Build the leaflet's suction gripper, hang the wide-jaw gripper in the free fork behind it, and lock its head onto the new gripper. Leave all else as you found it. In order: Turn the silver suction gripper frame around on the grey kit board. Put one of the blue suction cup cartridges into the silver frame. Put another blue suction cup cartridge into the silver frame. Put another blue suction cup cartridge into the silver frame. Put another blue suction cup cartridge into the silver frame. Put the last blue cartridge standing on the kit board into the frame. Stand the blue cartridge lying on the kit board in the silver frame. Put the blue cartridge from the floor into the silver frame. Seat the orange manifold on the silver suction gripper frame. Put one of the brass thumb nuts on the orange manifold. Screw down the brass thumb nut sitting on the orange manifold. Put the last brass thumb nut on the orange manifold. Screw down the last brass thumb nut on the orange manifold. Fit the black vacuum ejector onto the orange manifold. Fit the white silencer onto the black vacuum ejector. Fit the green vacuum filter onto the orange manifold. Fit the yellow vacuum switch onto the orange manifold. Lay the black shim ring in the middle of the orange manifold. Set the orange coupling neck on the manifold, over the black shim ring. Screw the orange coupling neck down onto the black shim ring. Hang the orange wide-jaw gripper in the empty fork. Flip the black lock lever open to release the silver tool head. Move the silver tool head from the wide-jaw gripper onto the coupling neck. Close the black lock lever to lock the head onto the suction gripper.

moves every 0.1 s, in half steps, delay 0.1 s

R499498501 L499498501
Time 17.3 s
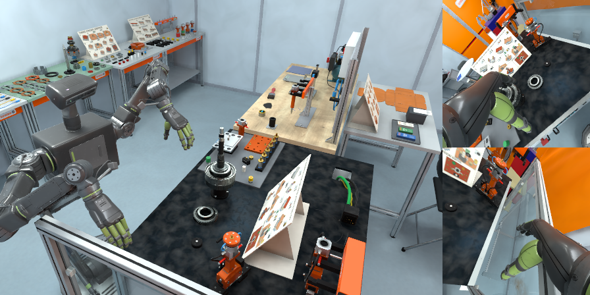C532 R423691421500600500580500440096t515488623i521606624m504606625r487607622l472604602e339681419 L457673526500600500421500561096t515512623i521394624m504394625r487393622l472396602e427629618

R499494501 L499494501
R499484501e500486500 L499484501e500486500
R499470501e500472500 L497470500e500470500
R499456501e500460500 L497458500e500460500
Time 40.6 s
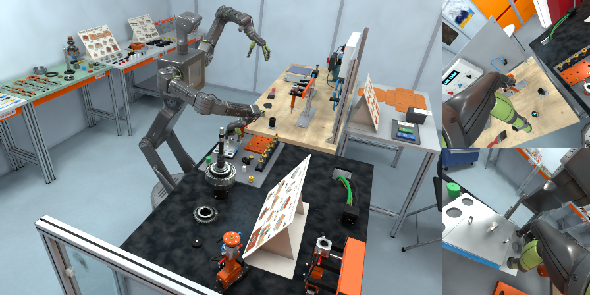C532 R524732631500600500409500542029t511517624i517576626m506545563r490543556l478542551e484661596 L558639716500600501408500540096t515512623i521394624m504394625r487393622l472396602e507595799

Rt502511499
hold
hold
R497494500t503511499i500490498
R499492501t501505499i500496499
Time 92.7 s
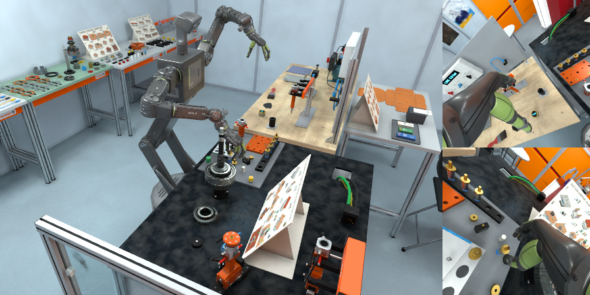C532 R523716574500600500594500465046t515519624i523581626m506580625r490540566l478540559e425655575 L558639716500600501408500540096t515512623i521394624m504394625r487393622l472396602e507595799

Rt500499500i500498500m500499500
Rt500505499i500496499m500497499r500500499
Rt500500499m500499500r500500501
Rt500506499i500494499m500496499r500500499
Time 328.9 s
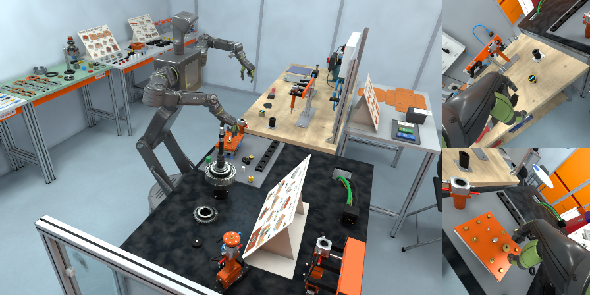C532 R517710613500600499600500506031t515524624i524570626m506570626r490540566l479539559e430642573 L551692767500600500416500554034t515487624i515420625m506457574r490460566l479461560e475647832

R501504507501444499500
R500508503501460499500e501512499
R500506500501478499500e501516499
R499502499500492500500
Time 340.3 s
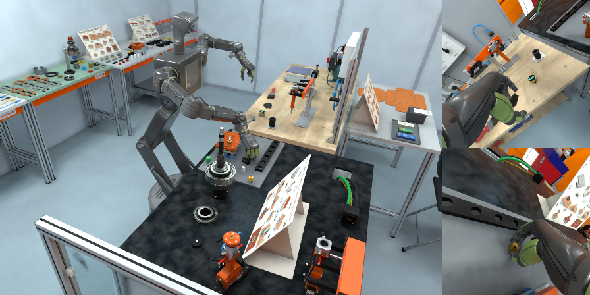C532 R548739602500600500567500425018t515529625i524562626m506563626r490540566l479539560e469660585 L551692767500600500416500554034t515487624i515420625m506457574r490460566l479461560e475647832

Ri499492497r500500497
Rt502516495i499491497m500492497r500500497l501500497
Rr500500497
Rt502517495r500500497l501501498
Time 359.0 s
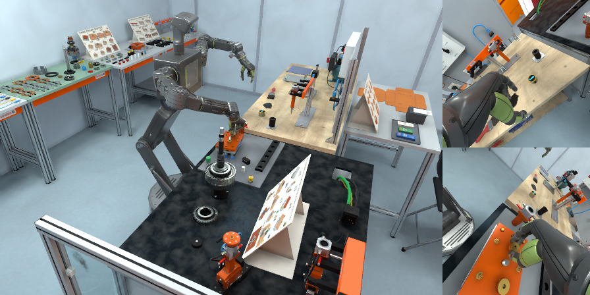C532 R524720631500600500537500593016t515531624i524560625m507562625r490542556l478541551e455647578 L551692767500600500416500554034t515487624i515420625m506457574r490460566l479461560e475648832

R497500497499540499500t500503499i500499499m500498499r500499500
R497498497499514499500t500499500i500502500m500502500
R497492497t500497500i500504500m500503500
R497488497500490500500t500495500i500507500m500505500r500500501l500500501e492518494
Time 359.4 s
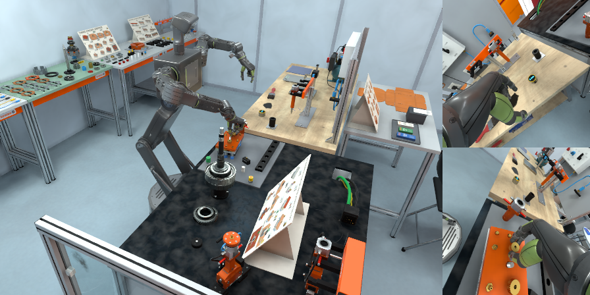C532 R524720631500600500565500576019t515529624i525562625m507565626r490541556l478541551e451641577 L551692767500600500416500554034t515487624i515420625m506457574r490460566l479461560e475648832

R497490497500460500500t500494500i499507500m500505500r500499502l501498503e499556493
R496496499500430500500t500498500i499504500m500503500r500499506l501498505e521564502
R497498500500412500500r500499504l500499503
R500498500500400500500l500500502
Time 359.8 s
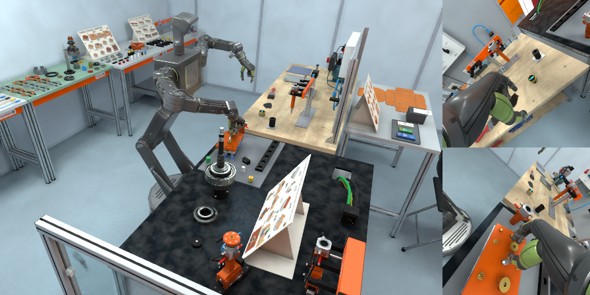C532 R524719631500600499535501594030t515525624i524569625m507569626r490540560l479539555e452649577 L551692766500600500416500554034t515487624i515420625m506457574r490460566l479461560e475649832

R501498501501394501500r500501504l500500503
R500498500501392501500e588508548
R499498501500392500500l500500503
R499498501500392500500r500500502e580496559
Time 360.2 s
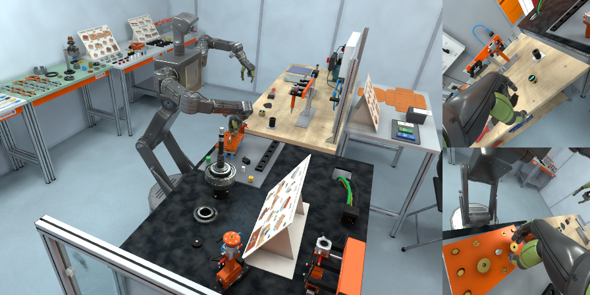C532 R525719631501600500459500591029t515525624i524569625m506569626r490541564l478539558e468655584 L551692767500600500416500554034t515487624i515420625m506457574r490460566l479461560e475649832

R497498500499392501500e576488560
R500498497497394500500l501500501
R500500497497394500500e552490553
R499498499497392500500
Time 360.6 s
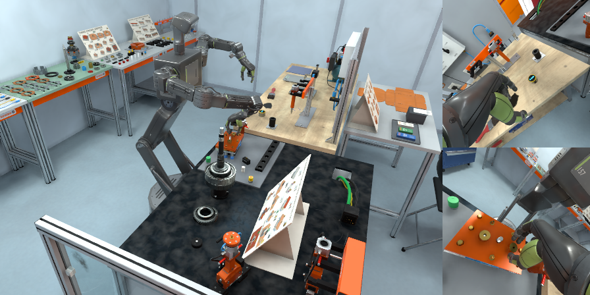C532 R525719631501600501410500543029t515525624i524569625m506569626r490541566l478539559e483653596 L551692767500600500416500554034t515487624i515420625m506457574r490460566l479461560e475648832

R499496499497392500500e532480539
R497498500497392500500i500499500m500498500e526460536
R497502497499420501500t500502500m500498499e514462523
R497510497500464500500t501509498i499495499m500495498r500500498l500500498
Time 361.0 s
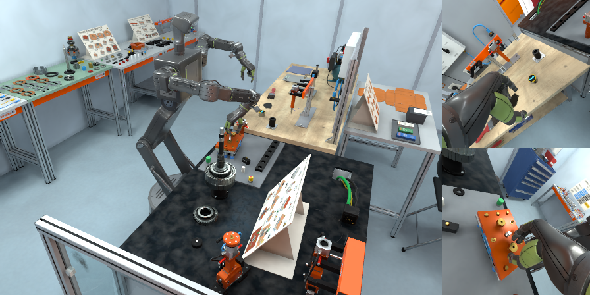C532 R525719632500600500406500465029t515525624i524569625m506569626r490541566l479539560e490648604 L551692767500600500416500554034t515487624i515420625m506457574r490460566l479461560e475648832

R497510497t500504500i500495500m500495500r500499500l500499500
R497504497500498500500
Rt499496501i501497501m500500501r500500501l500500501
Ri500496500m500502500
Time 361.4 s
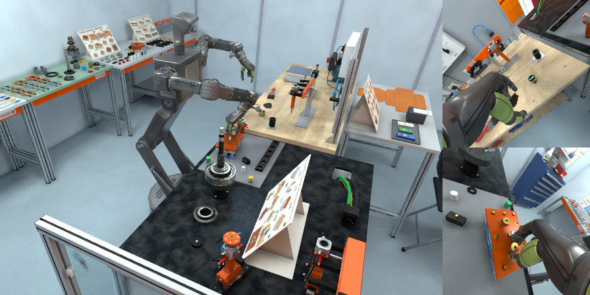C532 R525720631500600500413500450020t515528624i524564625m506564625r490540566l479539559e490647605 L551692767500600500416500554034t515487624i515420625m506457574r490460566l479461560e475648832

Ri500495500
Rt500499500i500494500
Rt500506499i499497499m500497499
Rt501515497i498494498m499493498r500500497l500500498
R499498501500516500500t502521494i498491496m499490497l501500497
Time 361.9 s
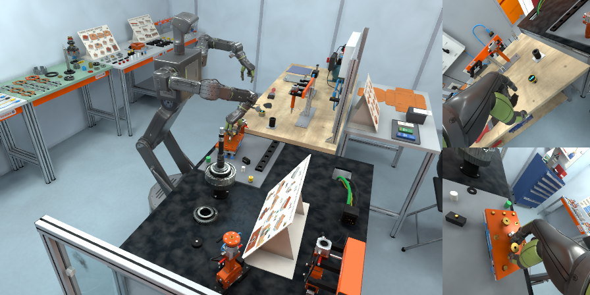C532 R524721631500600500413500450021t515527624i524560626m506565625r490540566l479539560e490647605 L551692767500600500416500554034t515487624i515420625m506457574r490460566l479461560e475648832

R499498501499558499500t502515496i499492497m500494498r500500497e496506496
R497498500500596497500t501512497r500500497l501501497 Le499500501
R496498499501610499500i498491497r500500497
R497498497501610499500t501514495i498490496m500493497r500500497l500500498
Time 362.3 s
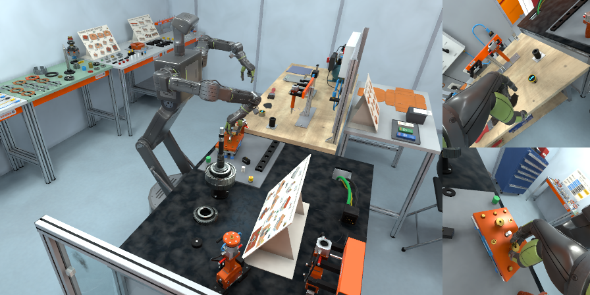C532 R525721631500600499403500476016t515531624i524561626m506563625r490540563l479539557e489648603 L551693767500600500416500554034t515487624i515420625m506457574r490460566l479461560e475649832

R499500499500610500500i498491496r500500497l500500498e458512454
R497498500499610499500t502515495i498491497l500500498
R497498500499610499500t503516495i498490497m499492497r500501497l500501498
R497498497500610497500t503517495m499491497l500501498e424498440
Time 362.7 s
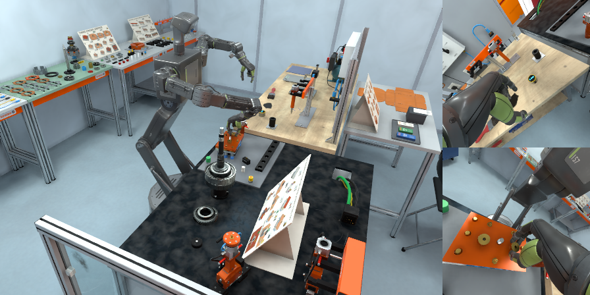C532 R524721631500600499423500564016t514531623i524560625m507563624r490540559l479540553e480651593 L551692767500600500416500554034t515487624i515420625m506457574r490460566l479461560e475649832

R497500497500612497500t502513496i498492497m499494497
R497500497499612499500i498491497r499501499l500501499e414484449
R497500497499610499500t501515495i498490496m500493497
R497500497500604497500t502517494i498489496m500492497r500502499e430466471
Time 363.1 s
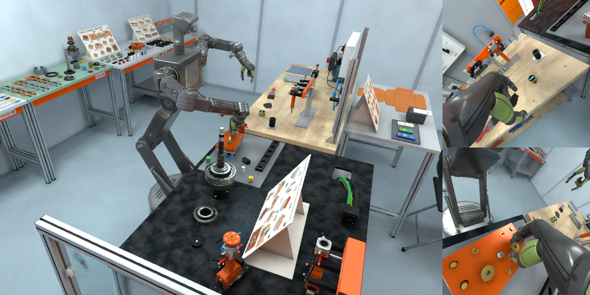C532 R524721631500600499495501600016t515531624i524561625m506563624r490541557l478541551e463650581 L551692767500600500416500554034t515487624i515420625m506457574r490460566l479461560e475648832

R497498497500586497500
R497500497499572499500
R497500497499562499500t502513496i498492497m500493497
R497498497500540500500t501505499i499497499m500497499
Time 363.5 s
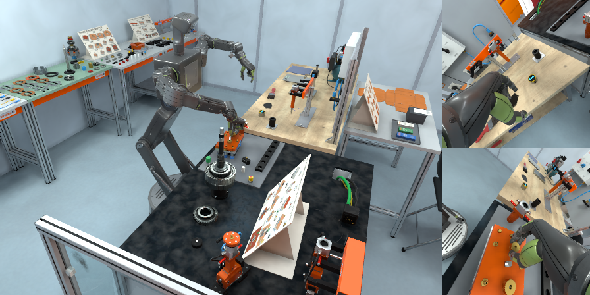C532 R524721631500600499558501581015t515531623i525560625m506563624r490543556l478542551e452642577 L551692767500600500416500554034t515487624i515420625m506457574r490460566l479461560e475649832

R497498497500518500500t500499500i500501500m500501500
R497494497t500497500i500503500m500503500
R497488497499498499500t500496500i500504500m500504500e489508494
R497488497500474500500e489542489
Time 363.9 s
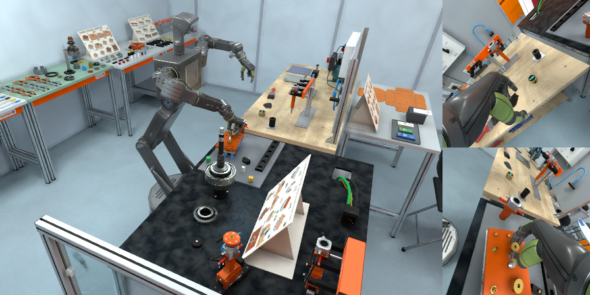C532 R524720631500600500573500568020t515529624i525563625m506565624r490543556l478542551e451637578 L551692767500600500416500554034t515487624i515420625m506457574r490460566l479461560e475649832

R496496499499446501500t500499500m500501500e502572490
R499498499500432500500t500499500i500503500r500498502l500499502e514572497
R499498499501418501500r500498503l501498503
R500498500501404501500i499503500m500501501r500498506l501498505
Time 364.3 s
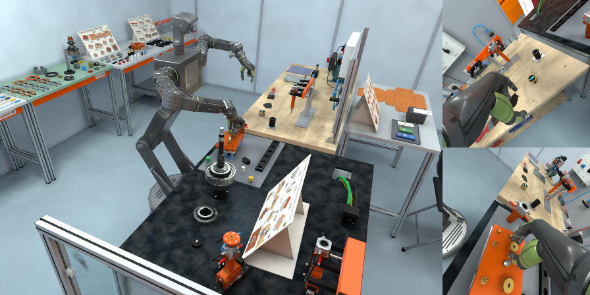C532 R524719631500600499553501585025t515527624i525565625m506568624r490543556l478542551e451649576 L551692767500600500416500554034t515487624i515420625m506457574r490460566l479461560e475649832

R501496501503396500500t500499501r500499505
R499498501501392501500r500500504l500500503e586512545
R497500500500392500500r500500502l500500503
R500498500500394500500r500500502l500500502e580498556
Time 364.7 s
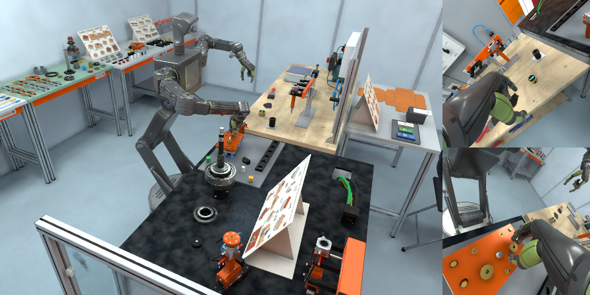C532 R524719631500600500475500597028t515525624i524569625m506568625r490540563l479539556e466655583 L551692767500600500416500554034t515487624i515420625m506457574r490460566l479461560e475649832

R499498499499394501500r500500502l500500502e574486559
R499498499497394500500r500500502
R499498499497394500500e554488553
R499498499497392500500
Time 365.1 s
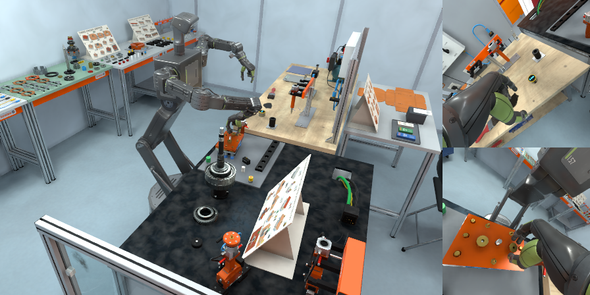C532 R525719631500600501414500550028t515525625i524569625m506569625r490540565l478539559e482654594 L551693767500600500416500554034t515487624i515420625m506457574r490460566l479461560e475649832

R499498496499392499500e532478539
R497500497499396499500t500502500i500498500m500498500e525460534
R497502497497430500500t501506499 Le499496501
R499508499499470501500t500503500i500498500m500498500
